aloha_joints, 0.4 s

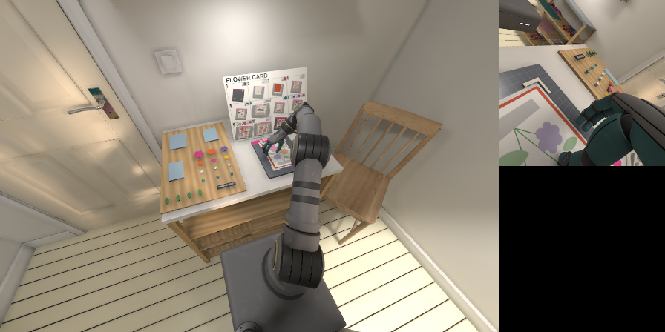R joints 28 49 -3 60 38 96 -129, 500 -134 30, 2 10 -99, -6 99 10, 41, tips 13 13 104, 18 66 105, 4 66 105. Torso joints 431. Base. Head -18 50. Camera 12 135 579, 61 -20 -77, -31 -95 0
[0.490, 0.859, -0.047, 1.052, 0.655, 1.667, -2.251, 0.51, 0.013, 0.013, 0.104, 0.018, 0.066, 0.105, 0.004, 0.066, 0.105, 0.431, 0.000, 0.000, 0.000, -0.313, 0.873]

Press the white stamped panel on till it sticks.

[0.509, 0.893, -0.036, 1.029, 0.673, 1.684, -2.261, 0.51, 0.012, 0.012, 0.104, 0.018, 0.066, 0.105, 0.004, 0.066, 0.105, 0.431, 0.000, 0.000, 0.000, -0.311, 0.873]
